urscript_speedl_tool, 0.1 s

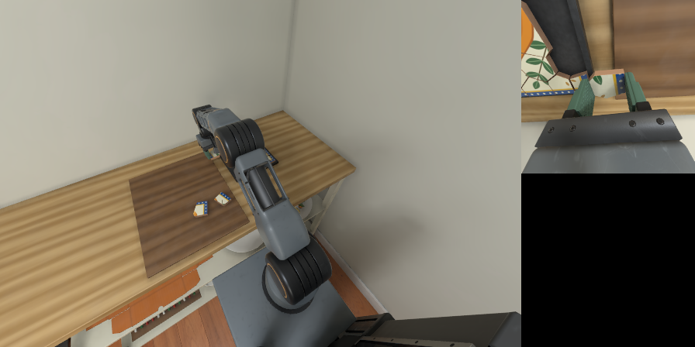R -215 582 617, -1 100 0, -79 -1 -61, 50. Base. Camera 646, 0 76 64, 100 0 0

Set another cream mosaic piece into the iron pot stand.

speedl(in_tool([0.073, -0.150, 0.034, -0.02, -0.02, 0.20]), a=5)
rq_move(130)
set_base([0.000, 0.000, 0.00])
